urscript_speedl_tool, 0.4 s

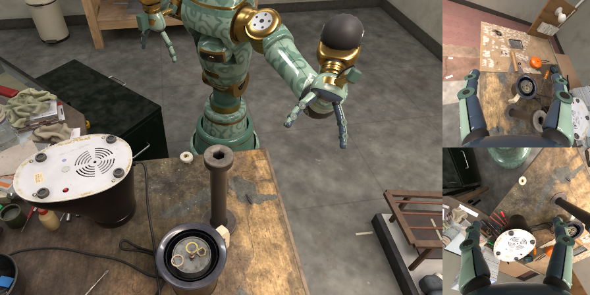R -144 399 687, 0 100 0, 80 0 -59, 83, tips 0 -50 96, 0 49 97. L 151 355 371, -29 53 -80, -93 -37 9, 83, tips 0 50 96, 0 -49 97. Camera 776, 0 72 69, 100 -1 0

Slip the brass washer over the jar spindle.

speedl(in_tool([-0.001, 0.000, 0.000, 0.00, 0.00, 0.00]), a=5) # right
rq_move(0) # right
set_thumb([0.000, 0.000, 0.000]) # right
set_index([0.000, 0.000, 0.000]) # right
speedl(in_tool([0.047, 0.099, 0.100, 0.19, 0.24, -0.66]), a=5) # left
rq_move(0) # left
set_thumb([0.000, 0.000, 0.000]) # left
set_index([0.000, 0.000, 0.000]) # left
